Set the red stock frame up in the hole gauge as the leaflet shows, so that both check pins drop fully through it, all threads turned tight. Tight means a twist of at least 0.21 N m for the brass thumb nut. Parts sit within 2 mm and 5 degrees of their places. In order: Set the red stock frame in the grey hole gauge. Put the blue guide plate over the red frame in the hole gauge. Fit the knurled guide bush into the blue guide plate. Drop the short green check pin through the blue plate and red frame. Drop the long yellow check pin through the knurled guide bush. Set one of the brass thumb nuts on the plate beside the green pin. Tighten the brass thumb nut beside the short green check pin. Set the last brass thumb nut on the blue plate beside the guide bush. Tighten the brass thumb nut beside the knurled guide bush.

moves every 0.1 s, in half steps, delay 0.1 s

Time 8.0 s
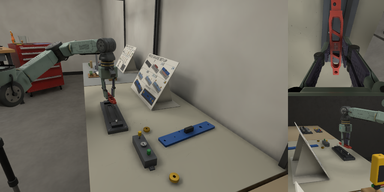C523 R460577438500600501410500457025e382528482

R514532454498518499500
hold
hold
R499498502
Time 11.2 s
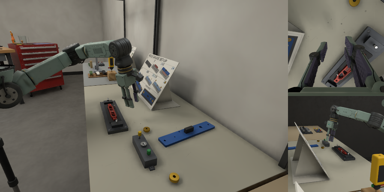C523 R497573417524596514453524415039e413527465

R615494452495436460500e573522437
R617500452491436459500e567518432
R620502449488438455500e562514427
R620506449486440455500
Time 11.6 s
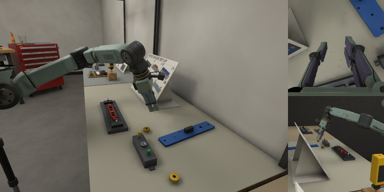C523 R521573407540588523503524403039e427531450

R620512449486444457500
R615518452485452459500
R598528457486462463500
R578540466488470468500
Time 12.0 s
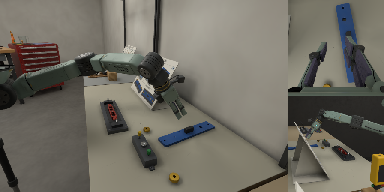C523 R544576397553578531543507410039e439537431

R547536483492482480500
R519518494497492490500
hold
hold
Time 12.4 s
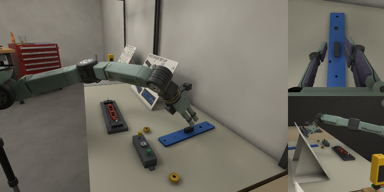C523 R550580394557575534551500414039e442541426

hold
hold
R508518501500502500488
R514534503
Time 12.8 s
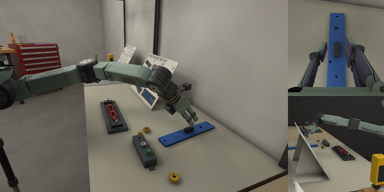C523 R551581394558575533550500414039e442541426

R515544505500502500500
R513540507501502498500
R509530505
R506524502
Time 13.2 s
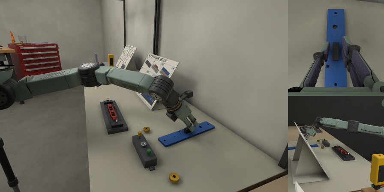C523 R553590395558574533549500413027e443546426

R504514501
hold
hold
hold
R500500500500500500473
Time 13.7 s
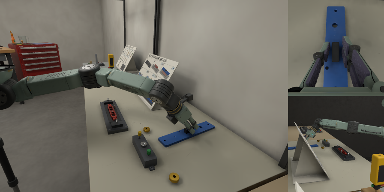C523 R554591396558574533549500413027e443547425

hold
hold
hold
hold
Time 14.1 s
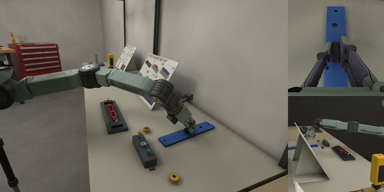C523 R554591396558574533549500413016e443547425

hold
R500496500
R500480500499502502500
R496460501499506504500
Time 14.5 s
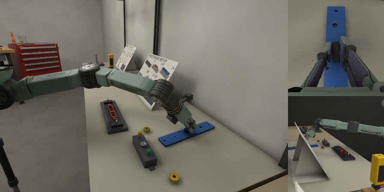C523 R554591396558574533549500413016e443546425

R478434507499518508500
R456424516501528515500
R430430528500538519500
R409442535498548523500
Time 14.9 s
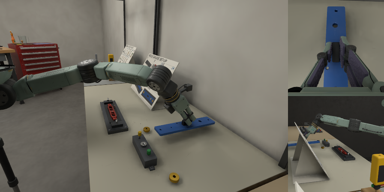C523 R548579398556579524535503406016e437538437

R398458542499554521500
R392468542497558520500
R389478543494560517500
R387484543493562513500
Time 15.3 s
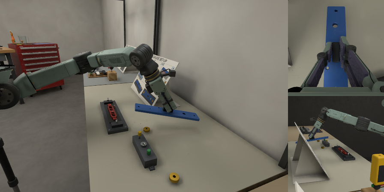C523 R526570406550587501495504400016e421537460

R387490543493564508500e416544591
R387494543490566505500e418560581
R385498544489566500500
R386498544487564495500
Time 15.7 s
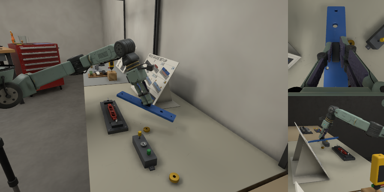C523 R502569416540588474450497414016e403548478

R387502543486560493500
R387506543484558490500
R387514543486554486500
R397518540486546485500
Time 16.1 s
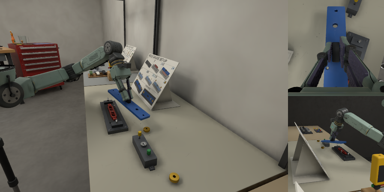C523 R479570425530581450418496443016e385565488

R419528531488536487500
R443534522491526490500
R469524510495516496500
R489508502
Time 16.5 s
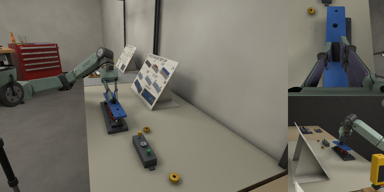C523 R464576431525575438407500464016e374578489

hold
hold
R497504501498500499500
R497508503
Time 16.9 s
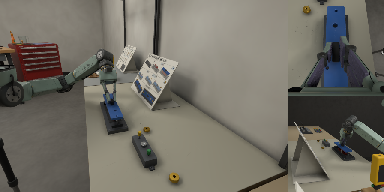C523 R463577431523574437406500465016e374579489

R499510502498500499500
R499510502
R500514500
R498518499
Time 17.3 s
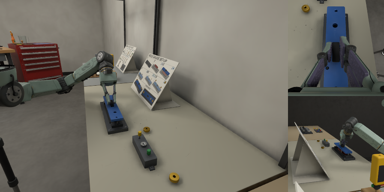C523 R463579431524574437406500465016e373581488

R500520500
R500520500
R500512500
hold
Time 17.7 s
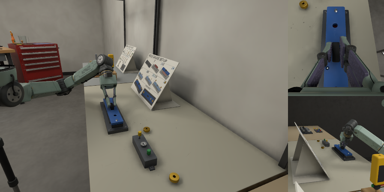C523 R463584431524573436406500465016e372584488

R499500502500500500500
hold
R500502500500500500520
hold
R500502500
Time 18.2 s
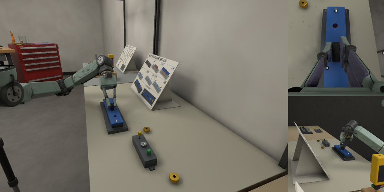C523 R463584431524573436406500465020e372584488

hold
hold
hold
R500496500
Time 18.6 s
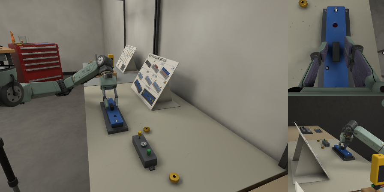C523 R463584431524573436406500465036e372584488

R500480500
R501460496
R514446478508500503500
R529446455513500505500
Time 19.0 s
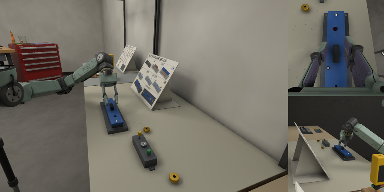C523 R464577430523575438406500465036e376578489

R541456432519500507500
R551472416523500508500
R556486409524500509500
R556492408526500509500
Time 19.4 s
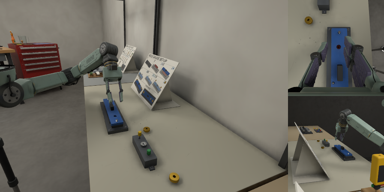C523 R474570413518585450406500465036e394560484

R556496409528498510500
R556498408528498510500
R558502410528500510500
R558504408528500510500e598444397
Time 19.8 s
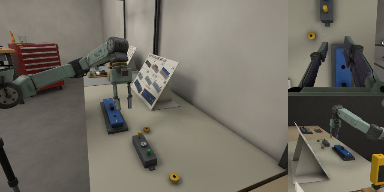C523 R486570394510594469406499465036e416544468

R558508410529500508500e591456388
R555514411527500508500
R555524411527500508500
R554532415525500507500
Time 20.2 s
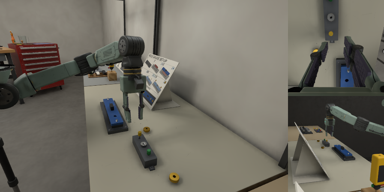C523 R498572375503599488406499465036e433536443

R543542433520500505500
R528548457516500503500
R513536481
hold
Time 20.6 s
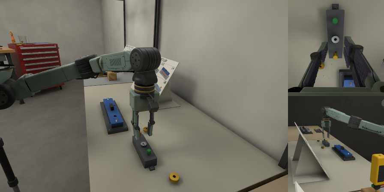C523 R504580364500600500406500465036e441537426

hold
hold
R502522501500500500495
R502540501
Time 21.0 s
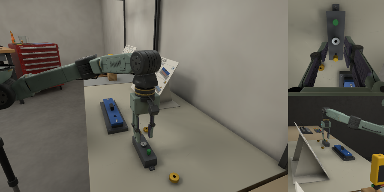C523 R504582364500600500406500465035e441538427

R500542500
R500530500
R500516500
hold
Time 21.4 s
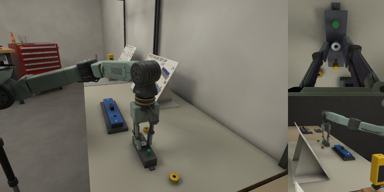C523 R504589364500600500406500465031e441541428

hold
hold
R500498500499498502469
hold
R500500500500500500500
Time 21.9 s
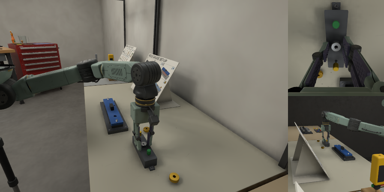C523 R504589364499600499407499464026e441541428

hold
hold
hold
hold
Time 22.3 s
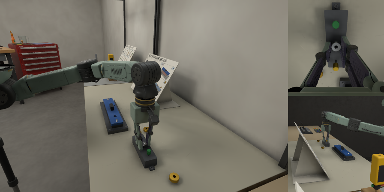C523 R504589364500600500407500464020e441541428

hold
R500492500
R500478500
R496458505
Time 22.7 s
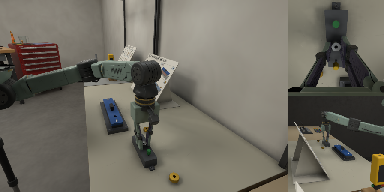C523 R504587364500600500407500464020e441540428

R491446514
R480442533
R463448555
R448462573
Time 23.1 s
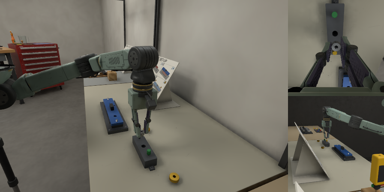C523 R500576371500600500407500465020e437534434

R443476584
R442486585
R440494585
R439500589
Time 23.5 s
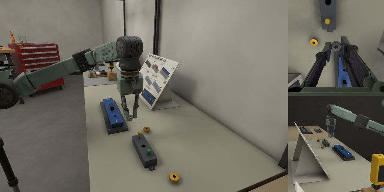C523 R488572388501600500407501464020e426532452

R439506589
R440514585
R441524583
R451534572e433504557
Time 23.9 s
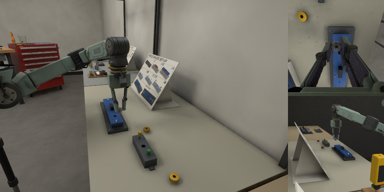C523 R475575407501600500407501464020e412535468

R467544550e448500539
R480540527
R492522512
hold
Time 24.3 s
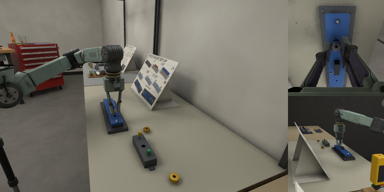C523 R470582414500600500406500465020e405535474

hold
hold
R501506498
R501510498
R501514498
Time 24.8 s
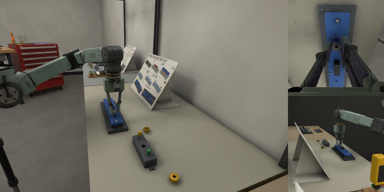C523 R470583414500600500407500464020e405536474

R500514500
R500516500
R500516500
R500510500
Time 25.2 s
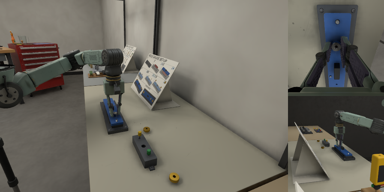C523 R470586413500600500407500464020e405537475

hold
hold
R500504500500500500513
hold
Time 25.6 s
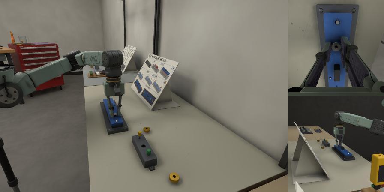C523 R470586413500600500407500464021e405538475

hold
hold
hold
R500500500
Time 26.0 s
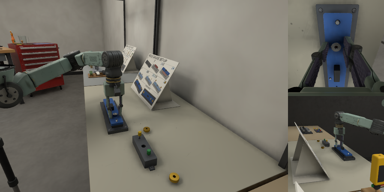C523 R470587413500600500407500464033e405538475

R500490500
R501472498
R510458484
R524454462
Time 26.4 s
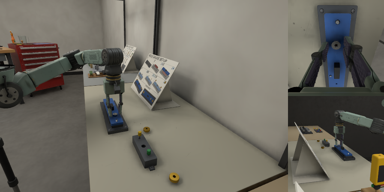C523 R471582412500600500407500464033e406535473

R541460438
R548470424
R554480415
R557488412
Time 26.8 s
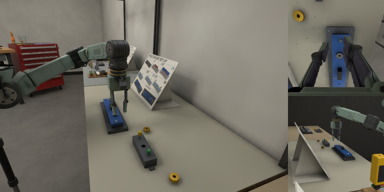C523 R480575398499600500407499464033e418531461

R557494412
R557498412
R558502410
R557504412
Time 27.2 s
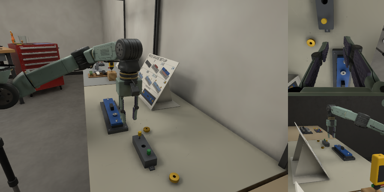C523 R492574379499600500407499464033e431530443

R557508412
R557514412
R552524419
R548538426
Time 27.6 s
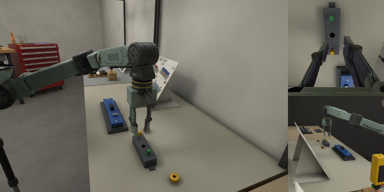C523 R504577361499600500407499464033e440532422

R536550447
R518558474
R506548496
R501524503
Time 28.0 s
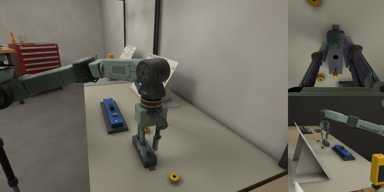C523 R508587354499600500407499464033e443538415

hold
hold
hold
R500500500500500500467
hold
